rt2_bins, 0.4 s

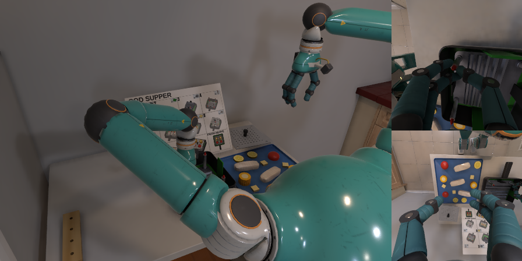R 321 -188 359, 0 0 -100, 0 100 0, 50, tips 0 -34 146, 12 33 147, -12 33 147. L 400 171 81, -18 12 -98, 98 -7 -19, 0, tips 0 7 143, 12 -14 147, -12 4 141. Base. Camera -214 461 712, 75 -40 -52, -47 -88 0

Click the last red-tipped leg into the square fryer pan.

0 128 128 128 128 128 128 154 128 128 128 128 128 128 128 128 128 128 127 126 128 128 128 255 128 128 128 128 128 128 128 128 128 128 128 128
